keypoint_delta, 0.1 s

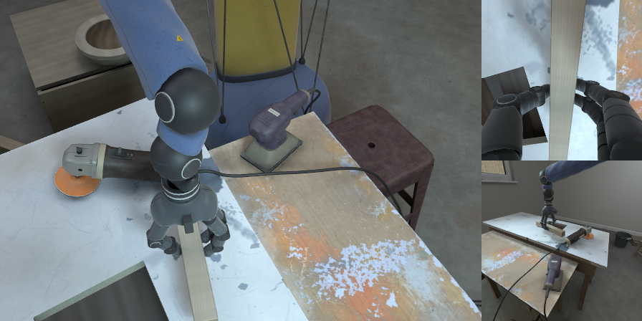R -96 838 492, 0 100 1, 97 0 22, 33, tips 0 -28 176, 15 28 178, -15 28 178. Camera 997, 0 77 64, 100 0 0

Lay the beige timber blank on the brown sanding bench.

R539497506515501501486501497t500530487i500478492m500476492
